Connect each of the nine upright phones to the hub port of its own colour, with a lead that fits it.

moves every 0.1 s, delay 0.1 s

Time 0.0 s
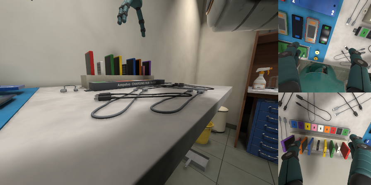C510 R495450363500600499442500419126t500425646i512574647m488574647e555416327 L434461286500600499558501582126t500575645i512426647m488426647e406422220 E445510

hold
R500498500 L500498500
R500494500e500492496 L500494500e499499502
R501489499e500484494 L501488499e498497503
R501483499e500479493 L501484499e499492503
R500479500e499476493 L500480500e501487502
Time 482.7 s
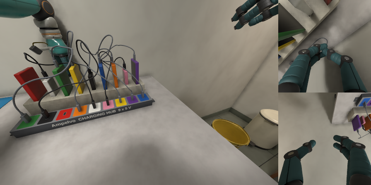C533 R570495325474564572406500466047t500467645i512531647m488531647e634446227 L419546354500600500410501543000t500502642i512499645m488499645e409482280 E500533

L503510501t500504501
Lt500504501m500497501
Lt500504501i500497501
Lt500504501
hold
Lm500496501
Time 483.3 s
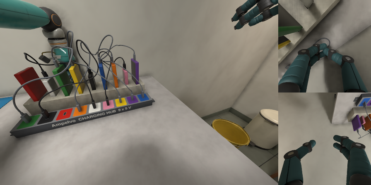C533 R570495325474564572406500466047t500467645i512531647m488531647e634446227 L421551355500600500410500543000t500504642i512498646m488498645e412485281 E500533

hold
hold
Lt500488494i500510495m500510495
Lt500475485i500520488m500521488
L500501500t500471479i500525484m500525484
L502505502t500479485i500519489m500519489
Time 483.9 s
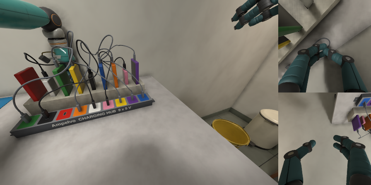C533 R570495325474564572406500466047t500467645i512531647m488531647e634446227 L421551355500600500410500543000t500502641i512499645m488498644e412485281 E500533

L503510503t500487491i500512493m500512493
L503513504t500493495i500507497m500507497
L503513504500500501500t500499498i500502499m500502499
L503513504t500504502i500498502m500498502
L503511504t500508503i500494503m500494503
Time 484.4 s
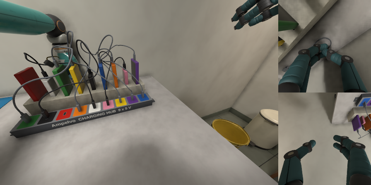C533 R570495325474564572406500466047t500467645i512531647m488531647e634446227 L422556356500600500410500543000t500501640i512500644m488500644e418486282 E500533

L502507502
hold
hold
Lt500495498i500504498m500504498
L500501500t500481490i500516492m500516492
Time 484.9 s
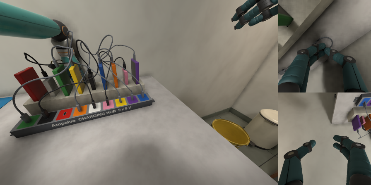C533 R570495325474564572406500466047t500467645i512531647m488531647e634446227 L423559357500600500410500543000t500508642i512494647m488494647e423487284 E500533

L500503500499500500500t500504503i500499501m500499501
L501505499t500507504
L501505499t500506504m500496502
L499506499t500502502m500498501e512499502
L500500500t500499500m500499500e500500500
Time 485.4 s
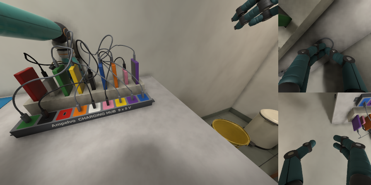C533 R570495325474564572406500466047t500467645i512531647m488531647e634446227 L423561357500600499410500543000t500509644i512495647m488495647e427487284 E500533

Lt500497500m500500501e493502499
Lt500495497i500506497m500506497
Lt500482489i500517491m500517491
Lt500472479i500525484m500525484
Lt500471479i500525484m500525484
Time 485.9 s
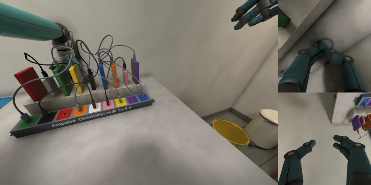C533 R570495325474564572406500466047t500467645i512531647m488531647e634446227 L423561357500600499410500543000t500505643i512498645m488498645e427487284 E500533

Lt500476482i500521486m500521486
Lt500483488i500515491m500515491
L500501501t500489493i500509495m500509495
L496501500501500499500t500495496i500504498m500504498
L491501498t500500499i500500501m500500501
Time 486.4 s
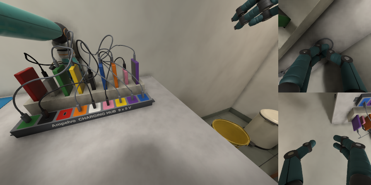C533 R570495325474564572406500466047t500467645i512531647m488531647e634446227 L423561357500600500410500543000t500500640i512503643m488503643e428486284 E500533

L481502493t500506502i500495503m500496503
L474502490t500506503i500496502m500496502
L464502487t500492496i500508496m500507496
L458502485t500480487i500518489m500517489
L455502483t500475482i500522485m500521486
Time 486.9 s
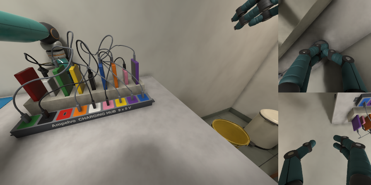C533 R570495325474564572406500466047t500467645i512531647m488531647e634446227 L412562354501600501410500543000t500502640i512501644m488501644e413489280 E500533

L454501483t500477483
L455500483i500519487m500519488
L457501483t500478484
L461501480500500501500t500477484i500520487m500519488
L465501476
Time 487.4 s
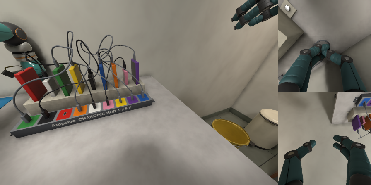C533 R570495325474564572406500466047t500467645i512531647m488531647e634446227 L389562345501600500410501543000t500499639i512504643m488504642e397490272 E500533

L475502470
L487502464
L499501460
L507500458i500516490
L514500457t500482486
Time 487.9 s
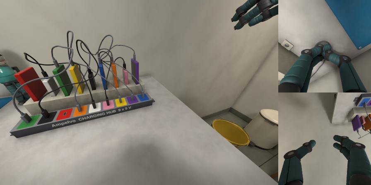C533 R570495325474564572406500466047t500467645i512531647m488531647e634446227 L378563328500600500410500543000t500495638i512508641m488508640e378490254 E500533

L516501457t500481487i500517490m500517490
L517501457t500481488i500517489m500518490
L517502457
L517502457t500481486m500518488
L518501457t500481486
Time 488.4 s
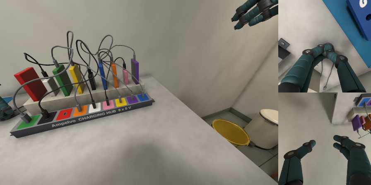C533 R570495325474564572406500466047t500467645i512531647m488531647e634446227 L386563304500600500410500543000t500491638i512511640m488509642e365485235 E500533

L519501457
L521502458
L523502460500501500500t500481485
L525502461
L524502464
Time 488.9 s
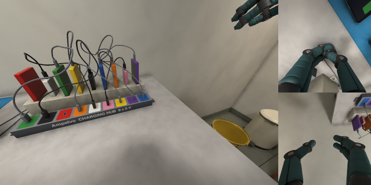C533 R570495325474564572406500466047t500467645i512531647m488531647e634446227 L396563281499600500410499543000t500491639i512511640m488509642e360476222 E500533

L522502470
L518502478
L513501486
L507501491m500515490
hold
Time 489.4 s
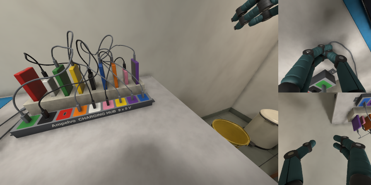C533 R570495325474564572406500466047t500467645i512531647m488531647e634446227 L406563267500600501410499543000t500490638i512511640m488512640e359473218 E500533

hold
Lt500483486m500514490
hold
hold
Lt500483486
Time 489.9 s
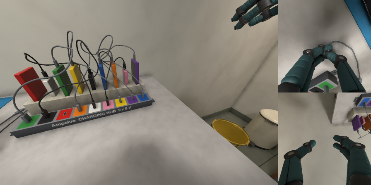C533 R570495325474564572406500466047t500467645i512531647m488531647e634446227 L407563266500600500410500543000t500490638i512512640m488512640e359473218 E500533

hold
L500495500
L500486501
L499471503
L499457502
L500454501
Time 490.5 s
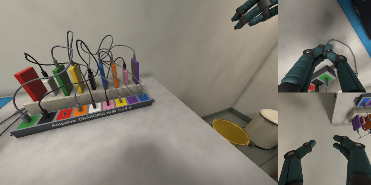C533 R570495325474564572406500466047t500467645i512531647m488531647e634446227 L407554266500600500410500543000t500490638i512511640m488512640e359467217 E500533

L501464500500500499500t500516508i500485507m500484506
L500478501t500515508
L500491501m500487506
Lt500513506m500489505
hold
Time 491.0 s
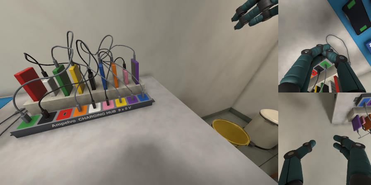C533 R570495325474564572406500466047t500467645i512531647m488531647e634446227 L407541266500600500410500543000t500492639i512507643m488507642e361453215 E500533

hold
Li500489505m500489505
hold
Lt500514506
hold
hold
Li500488505m500488505
hold
Lt500514506m500488506
Li500488506
Lt500514505
hold
Li500487506m500487506
hold
hold
Lt500513505
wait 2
Lt500513505
hold
Lt500513505
hold
Lt500513505m500485507
hold
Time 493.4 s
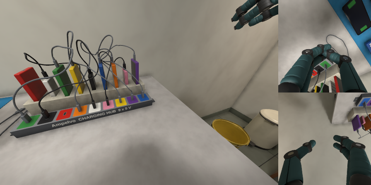C533 R570495325474564572406500466047t500467645i512531647m488531647e634446227 L407541266500600500410500543000t500496637i512509642m488510641e361453215 E500533

Lt500513504i500485507
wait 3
Lt500512504
hold
Li500485507m500485507
Lt500513504i500484508m500484508
Lt500510503i500486507m500486507
hold
Lm500485507
Lt500510503
hold
Lt500511503
Li500485507
hold
hold
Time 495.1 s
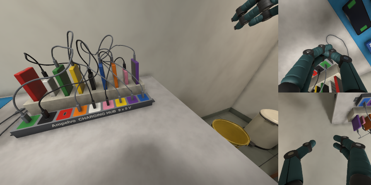C533 R570495325474564572406500466047t500467645i512531647m488531647e634446227 L407541266500600500410500543000t500498635i512512641m488512641e361453215 E500533

hold
hold
hold
hold
Lt500513505i500482508m500482508
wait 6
Lt500512504
Li500483508m500483508
Lt500511504
Lt500512504
Lt500510504i500484507m500484507
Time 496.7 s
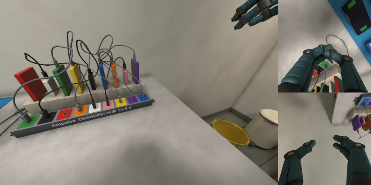C533 R570495325474564572406500466047t500467645i512531647m488531647e634446227 L407541266500600500410500543000t500498635i512512640m488512641e361453215 E500533

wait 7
L501500501 B500500501
L503500504 B499501503
L505500507500501500500 B497502505
L506500508500502500500 B496504508
L509500510500502500500 B496505510
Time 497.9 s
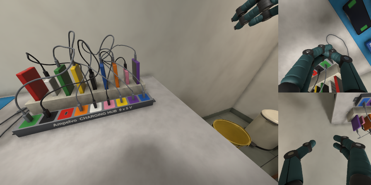C533 R570495325474564572406500466047t500467645i512531647m488531647e634446226 L408541268501600500410500543000t500498635i512511640m488511640e360456216 E500533

L511500513500502500500t500514505i500482508m500482508 B495505512
L513500516500503500500 B494506514
L516500516500503500500 B493507517
L518500518500504500500 B492508519
L519500520500504500500 B491508520
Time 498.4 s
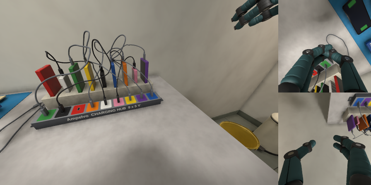C533 R570495325474564572406500466047t500467645i512531647m488531647e633446227 L415541276500600500413500548000t500498636i512511640m488511640e360472226 E500533

L521500521500504500500 B491509521
L523500521500504500500t500513505 B490509522
L523500521500505500500t500512505 B490509523
L524500521500505500500i500483508m500483508 B490510523
L525500522500505500500t500511505 B490510523
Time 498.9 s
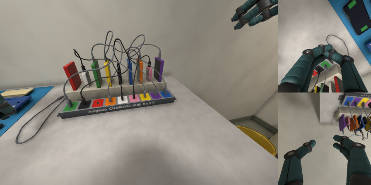C533 R570495325474564572406500466047t500467645i512531647m488531647e634446227 L426541286501600500417501555000t500498636i512511640m488511640e367483240 E500533

L526501522500505500500t500511504m500484507 B489510524
L526500521501504500500t500512505m500483508 B489510524
L526499519501504500500t500511504i500484507m500484507 B490510523
L525500518500505500500 B490510523
L525500518500505500500 B491509522
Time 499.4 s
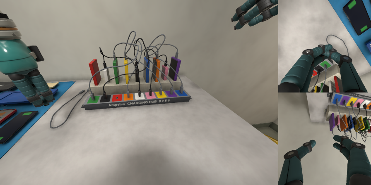C533 R570495325474564572406500466047t500467645i512531647m488531647e634446227 L440541298500600500422500562000t500498635i512511640m488511640e378490255 E500533

L524500517500504500500 B491508521
L522500515500503500500t500511505 B492508519
L520500513500503500500 B492508517
L518500511501503500500 B493507515
L516500510501503500500 B494506514
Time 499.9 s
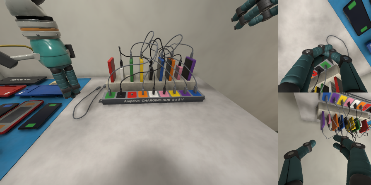C533 R570495325474564572406500466047t500467645i512531647m488531647e634446227 L452541306500600499426500568000t500498636i512511640m488511640e390492266 E500533

L514500508500503500500t500511505 B495504512
L512500507 B496503509
L509500505500501500500t500511505 B497503507
L505500503 B498502505
hold
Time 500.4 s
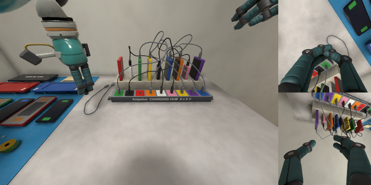C533 R570495325474564572406500466047t500467645i512531647m488531647e634446227 L459541310500600500429500571000t500497636i512511640m488511640e396492270 E500533

L501500501t500514506i500482508m500482508
hold
L500500500
hold
hold
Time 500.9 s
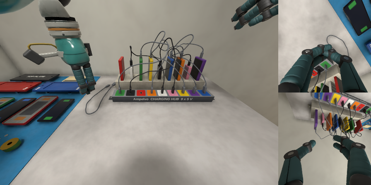C533 R570495325474564572406500466047t500467645i512531647m488531647e634446227 L459541311500600500429500571000t500497636i512510640m488510641e397492271 E500533

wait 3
Lt500514505m500483507
Lt500513505i500484508m500484508
Lt500512504i500484507m500484507
Li500485507m500485507
Lt500513506i500484508m500484508
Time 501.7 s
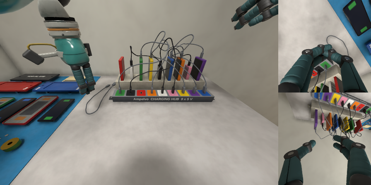C533 R570495325474564572406500466047t500467645i512531647m488531647e634446227 L459541310500600500429500571000t500497636i512510640m488510640e397492271 E500533

Lt500511505i500485507m500485507
hold
Li500485507
Lt500511505
hold
hold
hold
hold
hold
hold
Lt500512505
hold
Lt500515506i500483508m500483508
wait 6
Li500483508
Lt500514506
hold
Lt500514505
Li500484507m500484507
Lt500513505
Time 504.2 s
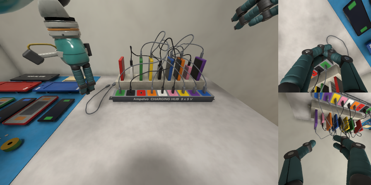C533 R570495325474564572406500466047t500467645i512531647m488531647e634446227 L459541311500600500429500571000t500498636i512510640m488510640e397492271 E500533

Lt500512505i500485507m500485507
Lt500511504
hold
Lt500513505i500483508m500483508
Lt500511505i500485507m500485507
hold
hold
hold
Lt500512505
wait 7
Lt500515506i500482508m500483508
hold
hold
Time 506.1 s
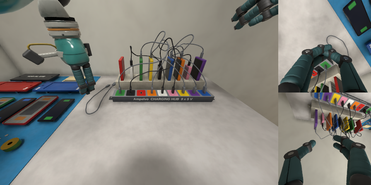C533 R570495325474564572406500466047t500467645i512531647m488531647e634446227 L459541310500600500429500571000t500497636i512510640m488510641e397492271 E500533

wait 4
Lm500483508
Li500483508
Lt500514505
Lt500513505i500484508m500484507
Li500484507
Lt500512504i500485507m500485507
hold
Lm500482508
Lt500527510i500475511m500470512
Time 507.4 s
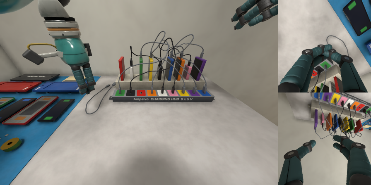C533 R570495325474564572406500466047t500467645i512531647m488531647e634446227 L459541311500600500429500571000t500498635i512511640m488510640e397492271 E500533

Lt500552514i500447515m500442515
Lt500575509i500424511m500429511
Lt500578504i500419504m500421503
Lt500540493i500456492
Lt500515495i500480492
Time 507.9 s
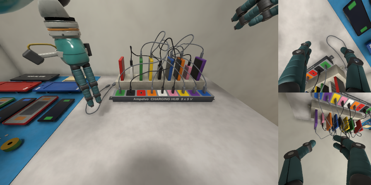C533 R570495325474564572406500466047t500467645i512531647m488531647e634446227 L459541310500600500429500571104t500565649i512443654m488444654e397492271 E500533

Li500491496m500491497
Lt500501500
Lt500492500i500488494m500495497
Lt500484504i500494497m500504501
Lt500468508i500513505m500519507
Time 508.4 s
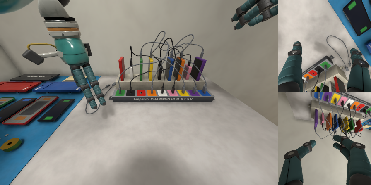C533 R570495325474564572406500466047t500467645i512531647m488531647e634446227 L459541311500600500429500571126t500577644i512428649m488423647e397492271 E500533

Lt500466506m500515506
Lt500473503i500512504
Lt500484500i500506502m500503501
Lt500489498m500504501
Lt500490497m500505501
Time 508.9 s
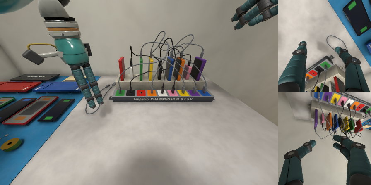C533 R570495325474564572406500466047t500467645i512531647m488531647e634446227 L459541311500600500429500571076t500535651i512443655m488442654e397492271 E500533

Lt500489496i500501500m500503500
Lt500490496i500502500m500503500
Li500503500m500505500
Lt500497498i500505500m500508500
Li500507500m500508500
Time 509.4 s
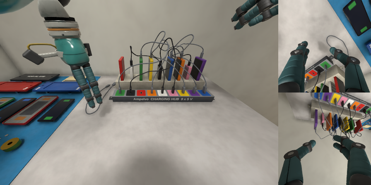C533 R570495325474564572406500466047t500467645i512531647m488531647e634446227 L459541310500600500429500571058t500522646i512446655m488449655e397492271 E500533

R496501499500501500500t500505500i500495500m500495500 L499501503500498500500t500515495i500486492m500482492
R489503498499503500500 L495502508500495500500t500513490i500488492m500484492
R477506496498505500500t500505500i500495500m500495500 L490504516500489500500t500509485m500487493
R463508494497508499500i500498500 L484507526500482500500t500500488i500501496m500500496
R452511492497511499500t500513496i500490497m500490497 L481513533500477500500t500497493i500508498m500507498
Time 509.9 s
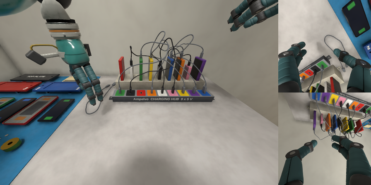C533 R565497324476565572405499470038t500472645i512527647m488527647e633447231 L457542314500600500424500565075t500532636i512440648m488441648e397493271 E500533

R447512491497513499500t500503499i500497499m500497499 L479521536500473500500i500510499m500510499
R447512491497514500500t500511497i500491498m500491498e459512566 L482528532500473500500i500512500m500512500
R449511491497513500500t500496502i500503502m500503502e450510562 L486531524501477500500i500513495m500513496
R456510491498511499500t500495502e451509551 L491530514501483500500i500513491m500513491
R468507493499509499500m500505501e461506535 L496522507501490500500i500514485m500514485
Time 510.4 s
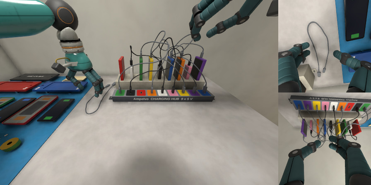C533 R538503319493570571400499491021t500481643i512519645m488519645e615453263 L448553330500600499403500525057t500529629i512455645m488455646e402496272 E500533

R482505496499505500500i500502500m500502500 L499515501500496500500t500501503i500511489m500511488
R493501499 L500506500t500508509i500510494m500510493
Lt500512510i500510498m500510498
R500501500500500500500 L501500500i500513499m500512499
R500501500 Li500513500m500512500
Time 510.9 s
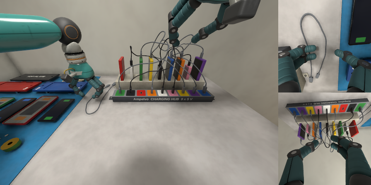C533 R529505317500571571400500500031t500475645i512524646m488524647e604455273 L447560332500600499401500516045t500536637i512474631m488474631e403499272 E500533

Lt500501501i500511500m500512500
Lt500488494i500502498m500502498
Lt500491490i500503500m500502500
Lt500486491i500503500m500503500
Lt500490495
